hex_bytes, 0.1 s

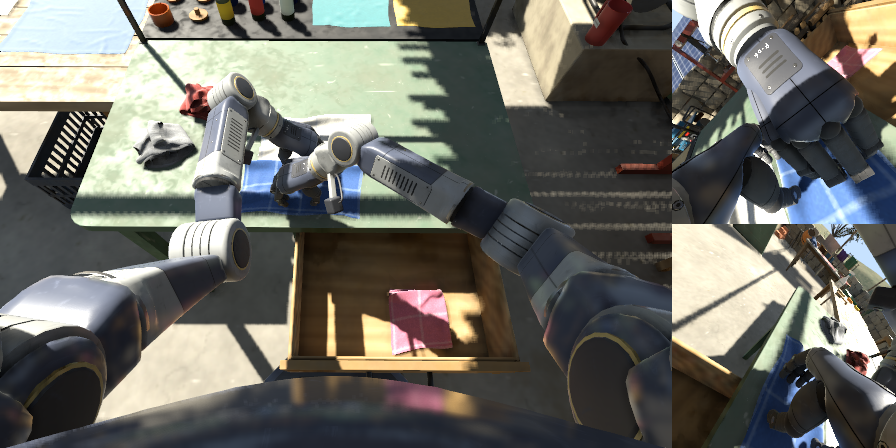R -83 655 374, 0 100 7, -100 0 5, 48, tips 15 15 124, 21 78 126, 4 78 126, -13 79 121, -28 81 109. L -78 656 467, 0 100 7, -100 0 6, 48, tips 15 -15 125, 21 -78 125, 4 -78 125, -13 -79 121, -27 -81 109. Base. Head 0 64. Camera 1480, 0 90 43, 100 0 0

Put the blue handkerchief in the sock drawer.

8007FD8298008008008008008008008008008008008008008008008008008008008027FF82A800800800809800800800800800800800800800800800800800800800800800800800800
